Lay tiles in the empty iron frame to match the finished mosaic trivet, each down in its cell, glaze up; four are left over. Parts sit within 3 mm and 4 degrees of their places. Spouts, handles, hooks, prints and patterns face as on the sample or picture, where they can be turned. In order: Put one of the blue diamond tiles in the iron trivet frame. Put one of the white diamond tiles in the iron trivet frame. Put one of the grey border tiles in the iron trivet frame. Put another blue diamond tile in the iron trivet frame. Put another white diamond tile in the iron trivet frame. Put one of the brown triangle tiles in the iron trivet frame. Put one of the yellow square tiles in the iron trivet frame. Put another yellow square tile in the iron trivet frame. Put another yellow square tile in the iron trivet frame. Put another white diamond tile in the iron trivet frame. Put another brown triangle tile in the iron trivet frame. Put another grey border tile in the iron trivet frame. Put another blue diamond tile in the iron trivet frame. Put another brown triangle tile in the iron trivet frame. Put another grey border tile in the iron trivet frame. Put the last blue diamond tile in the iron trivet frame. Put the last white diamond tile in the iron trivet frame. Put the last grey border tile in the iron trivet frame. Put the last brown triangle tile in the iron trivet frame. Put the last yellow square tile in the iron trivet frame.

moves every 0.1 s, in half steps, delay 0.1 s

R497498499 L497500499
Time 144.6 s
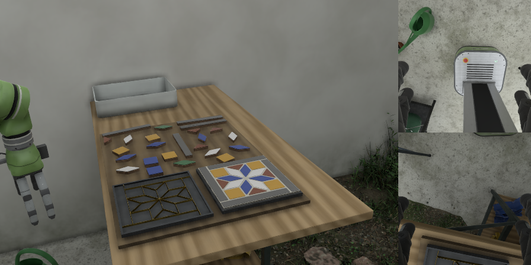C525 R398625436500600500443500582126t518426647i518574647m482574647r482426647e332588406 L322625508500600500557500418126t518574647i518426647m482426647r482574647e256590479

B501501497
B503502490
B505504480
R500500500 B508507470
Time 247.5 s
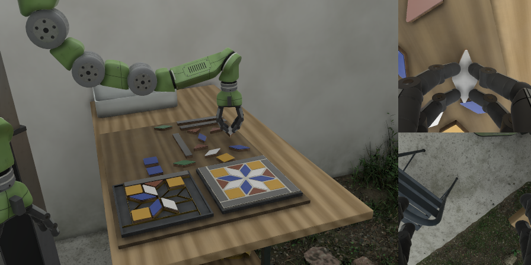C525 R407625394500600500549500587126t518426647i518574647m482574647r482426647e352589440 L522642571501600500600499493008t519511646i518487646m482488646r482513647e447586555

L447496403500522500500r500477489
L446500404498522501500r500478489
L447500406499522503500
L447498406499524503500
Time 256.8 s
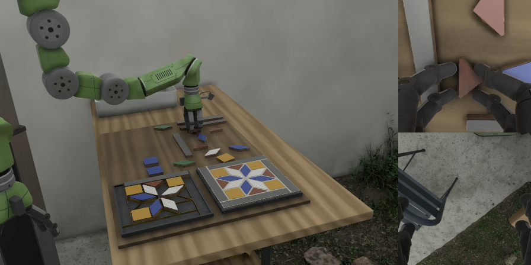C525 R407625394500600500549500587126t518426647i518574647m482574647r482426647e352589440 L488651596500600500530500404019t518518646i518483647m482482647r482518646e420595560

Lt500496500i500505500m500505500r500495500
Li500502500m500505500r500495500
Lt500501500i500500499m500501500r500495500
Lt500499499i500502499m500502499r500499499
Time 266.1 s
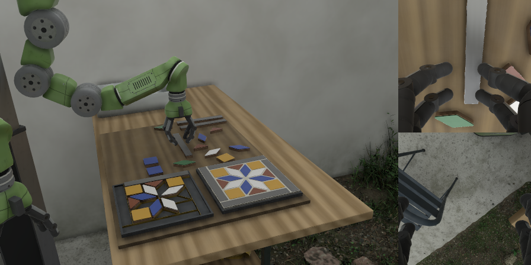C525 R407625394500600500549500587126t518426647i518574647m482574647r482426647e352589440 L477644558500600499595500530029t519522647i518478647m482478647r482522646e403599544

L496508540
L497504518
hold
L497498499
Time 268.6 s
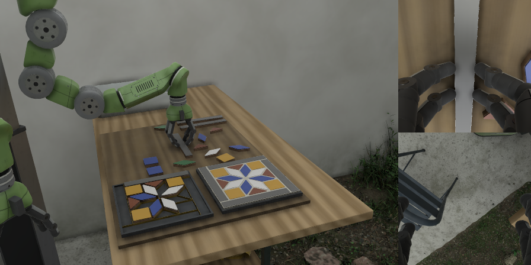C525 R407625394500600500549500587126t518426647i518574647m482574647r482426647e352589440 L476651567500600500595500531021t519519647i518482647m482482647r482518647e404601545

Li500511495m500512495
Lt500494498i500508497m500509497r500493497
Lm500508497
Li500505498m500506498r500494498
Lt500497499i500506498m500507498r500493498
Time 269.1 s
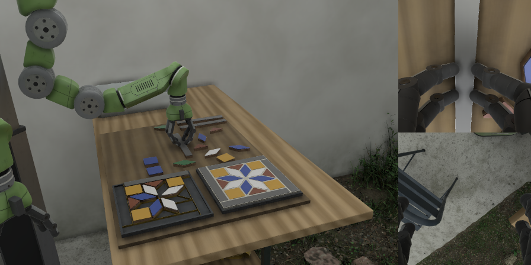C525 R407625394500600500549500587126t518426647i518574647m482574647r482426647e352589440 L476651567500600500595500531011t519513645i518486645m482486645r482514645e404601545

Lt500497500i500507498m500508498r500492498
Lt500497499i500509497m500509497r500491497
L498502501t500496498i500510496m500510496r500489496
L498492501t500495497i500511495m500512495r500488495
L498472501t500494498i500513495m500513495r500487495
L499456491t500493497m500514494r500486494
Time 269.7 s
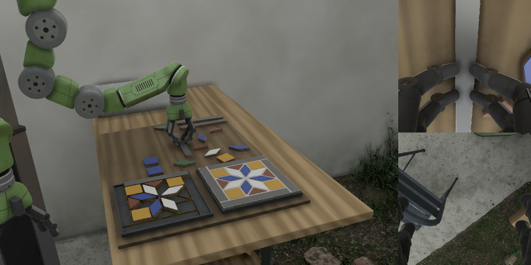C525 R407625394500600500549500587126t518426647i518574647m482574647r482426647e352589440 L476650567500600500595500531009t519512645i518487645m482487646r482514645e404601545

L503456475
L507466446t500493497
L511478418
L515486399
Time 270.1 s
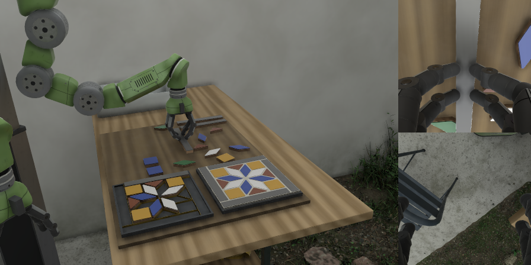C525 R407625394500600500549500587126t518426647i518574647m482574647r482426647e352589440 L478642559500600500595500531009t519512645i518487645m482487646r482515646e404598544

L517494393
L517498393
L515498395
L515498395e523496472
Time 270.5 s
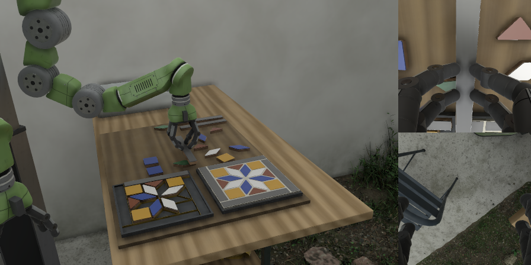C525 R407625393500600500549500587126t518426647i518574647m482574647r482426647e352589440 L482641536500600501595500531009t519512645i518487645m482487646r482515646e407598539

L515498395
L517496393
L515498395
L515500395
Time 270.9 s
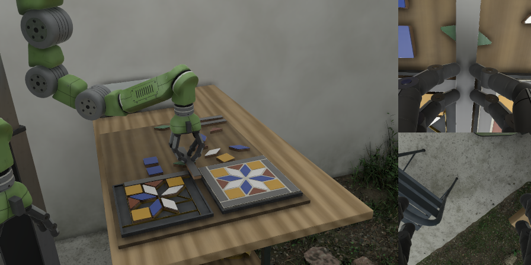C525 R407625394500600500549500587126t518426647i518574647m482574647r482426647e352589440 L485641513500600501595500531009t519512645i518487645m482487646r482515646e412597533

L518502395
L516504401
L514506409
L510506425
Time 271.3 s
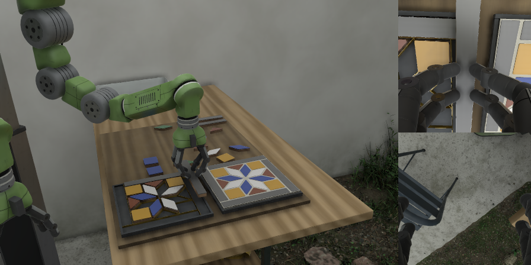C525 R407625393500600500549500587126t518426647i518574647m482574647r482426647e352589440 L489642491500600501595500531009t519512645i518487645m482487646r482515646e420597524

L506504449
L505502474
L502500492
hold
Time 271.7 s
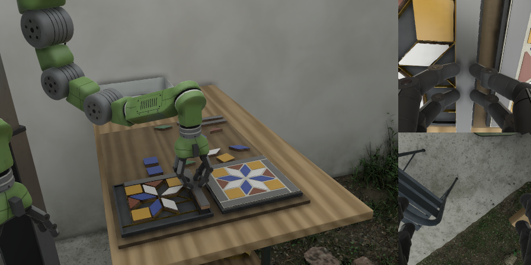C525 R407625393500600500549500587126t518426647i518574647m482574647r482426647e351589440 L490643481500600500595500531009t519512645i518487645m482487646r482515646e424596518

hold
hold
hold
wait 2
L497510502
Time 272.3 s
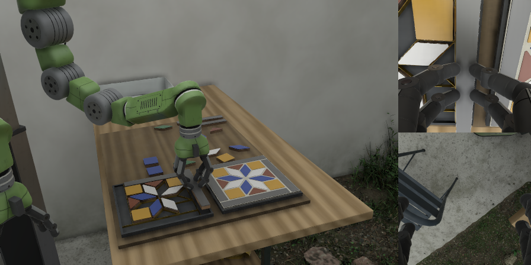C525 R407625393500600500549500587126t518426647i518574647m482574647r482426647e351589440 L491643481500600500595500531009t519512645i518487645m482487646r482515646e424596518

L497522502500498500500
L497522499
L499514498
L498508501
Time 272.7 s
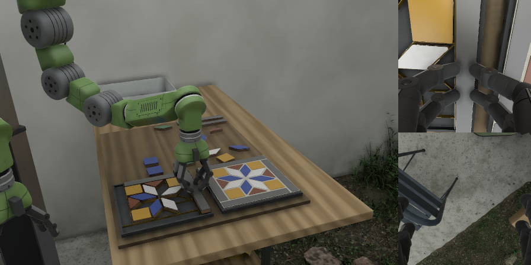C525 R407625393500600500549500587126t518426647i518574647m482574647r482426647e351589440 L490647481500600500595500532009t519512645i518487645m482487646r482515646e424597518

hold
hold
hold
Lt500494497i500511495m500511495r500487495
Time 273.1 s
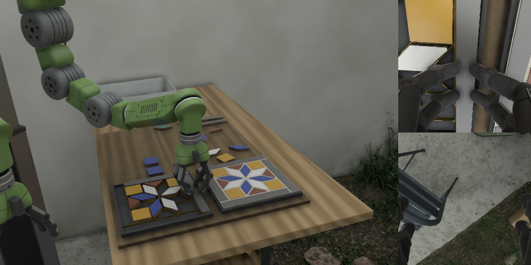C525 R407625393500600500549500587126t518426647i518574647m482574647r482426647e351589440 L490648481500600500595500532009t519512645i518487645m482487645r482515646e423598518

Lt500500499i500504498m500504498r500495498
Lt500506501i500496500m500496500r500503500
Lt500508502i500493501m500493501r500506501
Li500492502m500492502r500506501
Lm500495501
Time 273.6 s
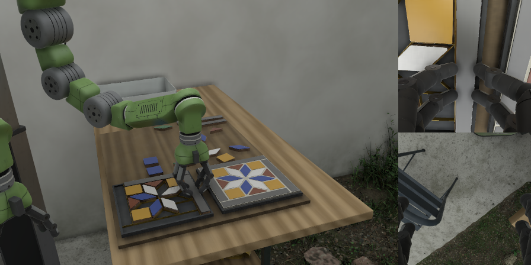C525 R407625393500600500549500587126t518426647i518574647m482574647r482426647e352589440 L490648481500600500595500532020t519519646i518483646m482483646r482518646e423598518

Lr500501500
hold
L498496501
L498488501
L504480510500496500500
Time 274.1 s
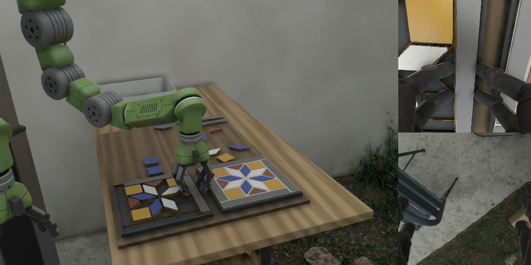C525 R407625393500600500549500587126t518426647i518574647m482574647r482426647e352589440 L490648481500600500595500532025t519520647i518479647m482479647r482520646e423598518

L510474524500488500500
L524476546500478500500
L537482571500472500500
L546488587500468500500
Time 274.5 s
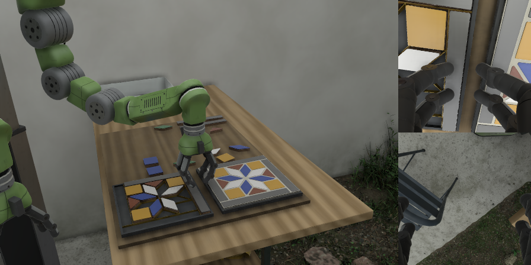C525 R407625393500600500549500587126t518426647i518574647m482574647r482426647e352589440 L494643488500600500590500543025t519520647i518479647m482479647r482520646e425596520

L548494593500468500500
L548498593500468500500
L547498591502466499500
L547498591502466499500
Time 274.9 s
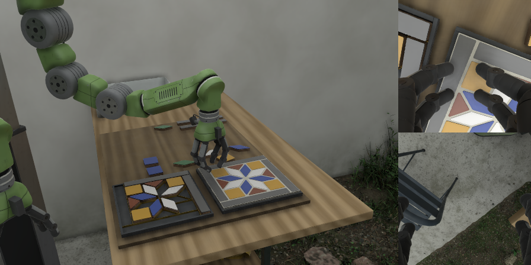C525 R407625394500600500549500587126t518426647i518574647m482574647r482426647e352589440 L505642508500600499578501563025t519520647i518479647m482479647r482520646e431595526

L546498589502468499500
L548498590500468500500
L548498590500466500500
L547500591502466499500
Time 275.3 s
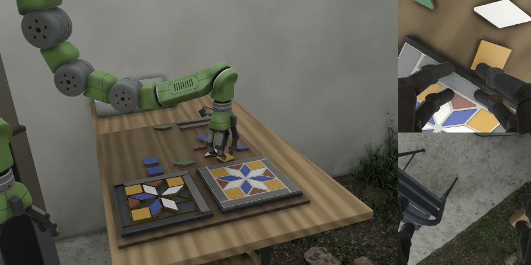C525 R407625393500600500549500587126t518426647i518574647m482574647r482426647e351589440 L515642527499600500560501580025t519520647i518479647m482479647r482520646e439592533

L546504589502468499500
L543508584501468497500
L541510578501466497500
L532512563501470497500
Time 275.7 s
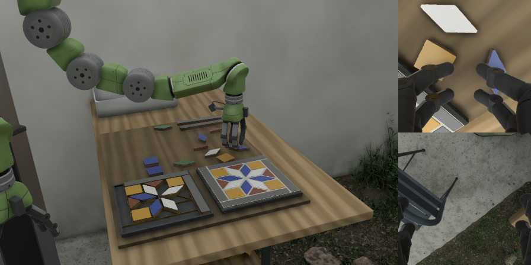C525 R407625394500600500549500587126t518426647i518574647m482574647r482426647e351589440 L525644546499600500538501592025t519520647i518479647m482479647r482520646e448587542

L522510543502478499500
L510506524502486499500
hold
L497498499
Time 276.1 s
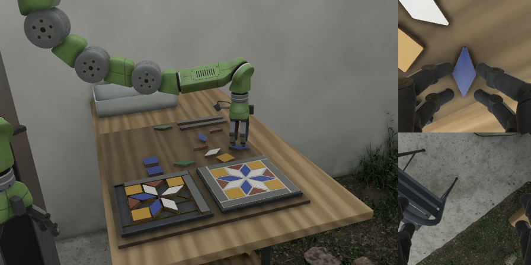C525 R407625394500600500549500587126t518426647i518574647m482574647r482426647e351589440 L530646554499600500525500597025t519520647i518479647m482479647r482520646e453582546

hold
hold
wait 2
L496498498
L495496496
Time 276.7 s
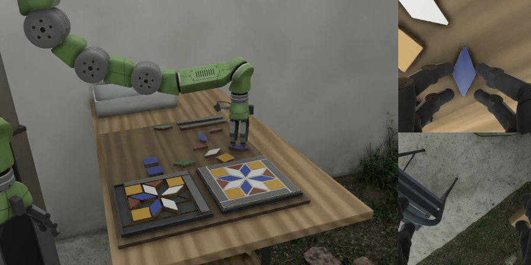C525 R407625394500600500549500587126t518426647i518574647m482574647r482426647e351589440 L530646554500600500525500597025t519520647i518479647m482479647r482520646e453582546

hold
hold
hold
L498508501500498500500
L498520501
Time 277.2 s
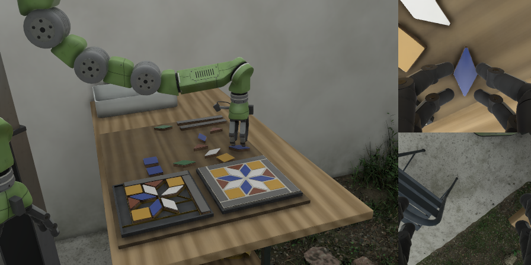C525 R407625394500600500549500587126t518426647i518574647m482574647r482426647e351589440 L530646553500600500525500597025t519520647i518479647m482479647r482520646e453583546

L497520502
L497514499
L497506499
hold
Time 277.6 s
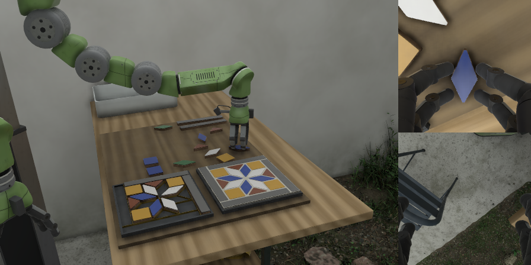C525 R407625394500600500549500587126t518426647i518574647m482574647r482426647e351589440 L530651554500600500524500597025t519520647i518479647m482479647r482520646e453583546

hold
hold
L497498499t500497500i500503500m500503500r500498500
Lt500495500i500505500m500505500r500495500
Lt500495500i500505500
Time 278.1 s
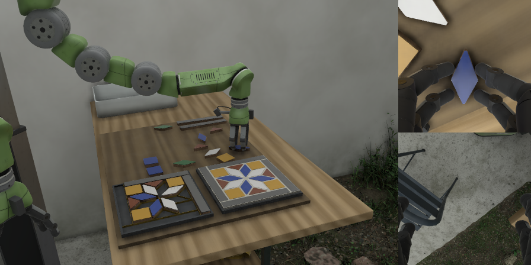C525 R407625394500600500549500587126t518426647i518574647m482574647r482426647e351589440 L530651554500600500524500597022t519519647i518481647m482481647r482519646e453583546

Lt500495500i500506500m500505500r500495500
Lt500499500i500503500m500505500r500495500
Lt500498499i500503499m500501500r500499500
Lt500493497i500510496m500508497r500493497
hold
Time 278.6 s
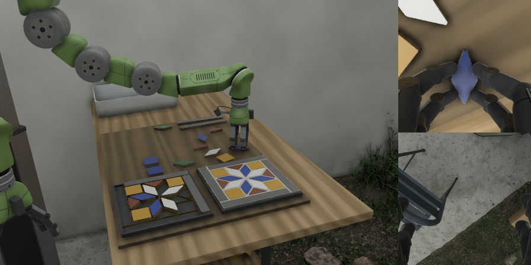C525 R407625394500600500549500587126t518426647i518574647m482574647r482426647e351589440 L530651554500600500524500597015t519515647i518484647m482485647r482515647e453583546

Lt500494498i500509497m500508497r500492497
Lt500496499i500509497m500508497r500492497
Lt500495498i500510496m500509496r500490496
Lt500494498i500512496m500510496r500489496
L496496500t500493497i500513495m500512495r500488495
L496478500t500492497i500514494m500513495r500487495
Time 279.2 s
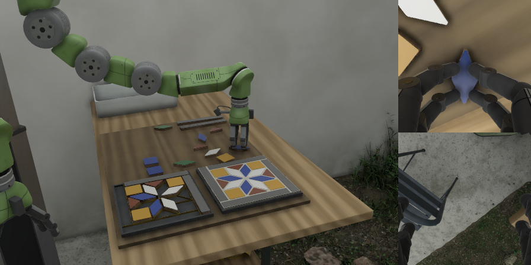C525 R407625394500600500549500587126t518426647i518574647m482574647r482426647e351589440 L530651554500600500524500597008t519511645i518487646m482487646r482513646e453583546

L496458498t500491496i500515493m500514494r500485494
L489454486499498498500t500490496i500517492m500515493r500484493
L476464468500496500500t500489495i500518492m500516492r500482492
L458476444500496500500t500488495i500519491m500518492r500481491
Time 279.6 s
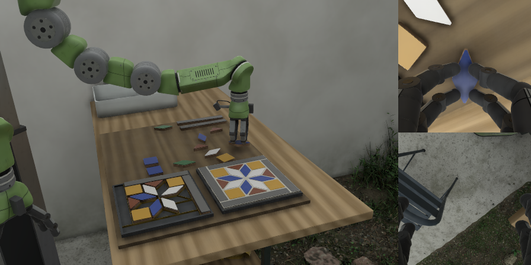C525 R407625394500600500549500587126t518426647i518574647m482574647r482426647e351589440 L529644553500600500523500597008t519511646i518487646m482488646r482513646e452583546

L447484422500496500500t500487494i500520490m500519491r500480490
L440492410501496502500i500522489m500520490r500479489
L440496410501494502500t499486493i500523488m500521489r500477489
L438500411498494501500t499485493i500524488m500522489r500476488
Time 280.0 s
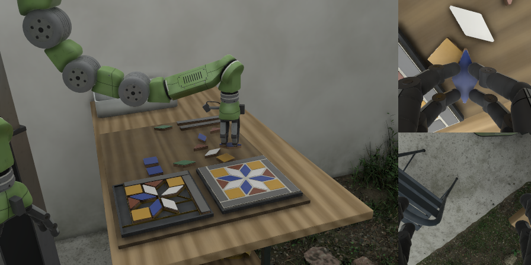C525 R407625394500600500549500587126t518426647i518574647m482574647r482426647e351589440 L520641538501600500520499598008t519511646i518487646m482488646r482514646e443591539

L439500413498494501500t499484492i500525487m500523488
L439500413
L441500412499494503500
L441498412499494503500
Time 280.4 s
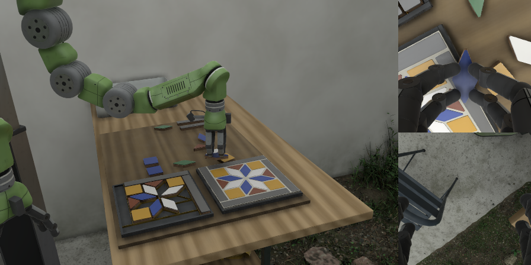C525 R407625394500600500549500587126t518426647i518574647m482574647r482426647e352589440 L507641519501600500516500599008t519511646i518487646m482488646r482513646e433597531

L441498412500494500500
L439500413500496500500
L440500415498496501500t499487493i500522489m500520490r500479489
L440502415498494501500t499488495i500519491m500518492r500481491
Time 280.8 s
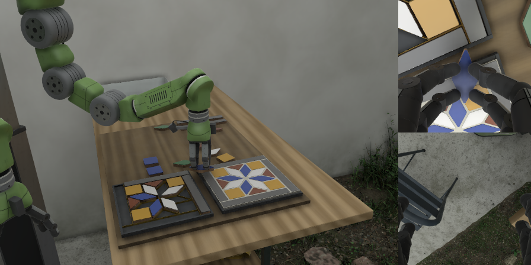C525 R407625393500600500549500587126t518426647i518574647m482574647r482426647e352589440 L493641498501600501512499599008t519511646i518487646m482488646r482513646e423601524

L443504415498494501500t499489495i500518492m500517492r500482492
Re502502499 L446508420498496501500m500516493r500483492e479502473
L452508431498496501500t499488495i500520491m500518492r500480491
L464506449498496501500t499490495i500517492m500516493r500483492
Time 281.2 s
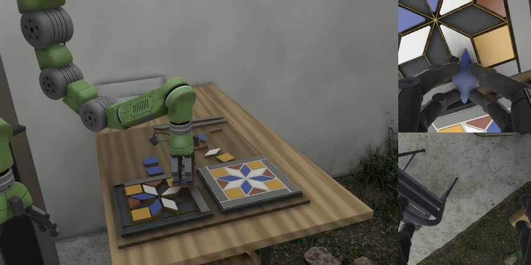C525 R407625393500600500549500587126t518426647i518574647m482574647r482426647e352589440 L483642482501600500508500600008t519511646i518487646m482488646r482513646e419602519

L477506470500496500500t499489495i500518491m500517492r500482492
L489502486t499490495i500517492m500515493r500484492
Lr500484493
L499498503498500501500
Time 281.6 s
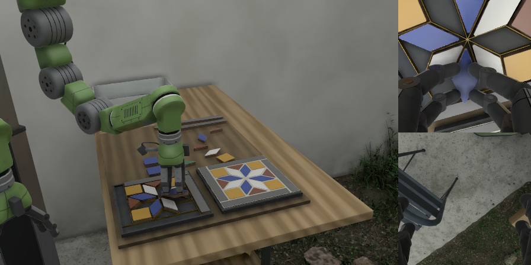C525 R407625393500600500549500587126t518426647i518574647m482574647r482426647e352589440 L477643474500600501506499600008t519511646i518487646m482488646r482513646e417603516

hold
L499500503m500516493r500483492e505510497
L499508503e503516498
L500518504e501514502
